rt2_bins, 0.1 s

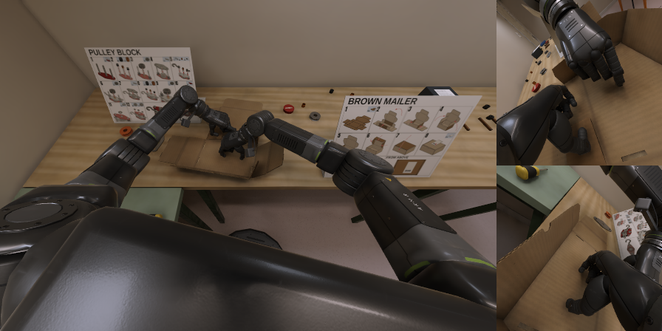R 412 171 17, 0 0 -100, -7 100 0, 39, tips 15 9 124, 15 83 125, 6 43 73, -10 40 65, -21 39 59. L 512 240 12, 2 -10 -99, -14 99 -10, 29, tips 16 -17 107, 16 -78 108, 6 -44 74, -10 -40 66, -22 -39 60. Base. Head 14 59. Camera 55 17 595, 49 12 -86, 24 -97 0

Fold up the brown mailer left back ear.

0 128 128 128 128 128 128 151 128 128 128 128 128 128 128 128 128 128 128 128 128 128 128 128 128 128 128 128 128 180 128 128 128 128 128 128 128 128 128 128 128 128 128 128 128 128 128 128 128 128
